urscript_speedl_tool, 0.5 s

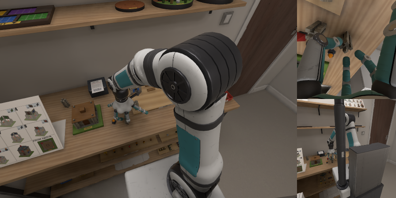R -126 636 422, 0 100 0, -22 0 -98, 39, tips 0 -27 147, 111 -36 131, 16 22 147, -16 22 146, -113 -37 129. Base. Head -18 49. Camera 716, 0 76 65, 100 0 0

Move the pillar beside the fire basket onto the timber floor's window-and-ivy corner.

speedl(in_tool([-0.001, -0.002, 0.035, 0.00, 0.00, 0.00]), a=5)
rq_move(213)
set_thumb([0.000, 0.016, 0.000])
set_index([0.000, 0.000, 0.000])
set_middle([-0.008, -0.011, 0.000])
set_ring([0.009, -0.010, 0.000])
set_little([0.000, 0.000, 0.000])
set_base([0.000, 0.000, 0.000])
set_head([0.00, 0.00])
